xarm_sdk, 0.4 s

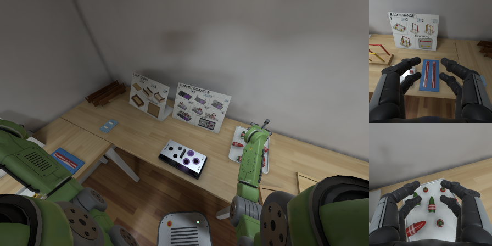R 551 -500 186, 57 -61 -55, -73 -69 1, 41, tips 19 -28 146, 18 29 147, -18 28 146, -18 -28 147. L 414 681 378, 35 74 -58, 90 -43 0, 40, tips 18 28 147, 18 -28 147, -18 -28 147, -18 28 147. Base. Camera 110 -4 803, 65 -3 -76, -5 -100 0
right.set_servo_cartesian([551.5, -499.8, 185.9, 179.3, -56.9, -45.9])
right.set_gripper_position(277)
right.move_thumb(18.6, -28.4, 146.3)
right.move_index(18.4, 28.7, 146.5)
right.move_middle(-18.4, 28.2, 146.5)
right.move_ring(-18.4, -28.3, 146.6)
left.set_servo_cartesian([414.3, 681.0, 378.4, 180.0, -54.8, 64.8])
left.set_gripper_position(268)
left.move_thumb(18.4, 27.9, 146.9)
left.move_index(18.4, -27.8, 146.7)
left.move_middle(-18.4, -27.8, 146.7)
left.move_ring(-18.4, 27.8, 146.7)
base.move(0.0, 0.0, 0.0)

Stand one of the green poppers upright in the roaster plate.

right.set_servo_cartesian([554.0, -511.7, 187.5, 179.6, -57.9, -46.4])
right.set_gripper_position(279)
right.move_index(18.4, 28.8, 146.5)
right.move_middle(-18.4, 28.2, 146.4)
right.move_ring(-18.4, -28.4, 146.6)
left.set_servo_cartesian([414.1, 681.2, 378.4, 180.0, -54.8, 64.9])
left.set_gripper_position(269)
left.move_thumb(18.4, 28.5, 146.9)
left.move_index(18.4, -28.1, 146.8)
left.move_middle(-18.4, -28.1, 146.8)
left.move_ring(-18.4, 28.1, 146.8)
base.move(-0.2, 0.0, 0.0)
